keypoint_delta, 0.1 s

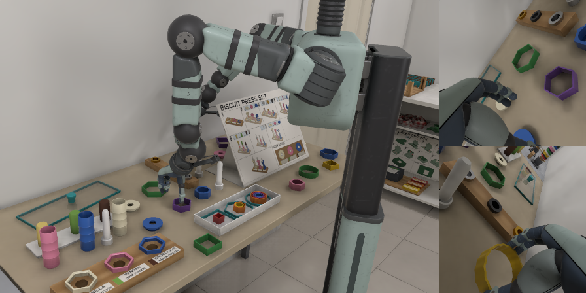R -92 602 1517, -2 100 0, -76 -1 -65, 60, tips 12 1 105, 20 73 106, 5 74 105, -8 35 48. L -103 591 1078, 1 100 0, 69 -1 -73, 66, tips 13 0 105, 20 -79 105, 5 -79 105, -8 -34 55. Base. Camera 681, 2 38 93, 100 -5 0

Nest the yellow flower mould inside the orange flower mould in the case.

R506451480482500497517500504t500511501i499496500m500494499r500500500 L500500500497500503503500496t500500500i500500500m500500500r500500500
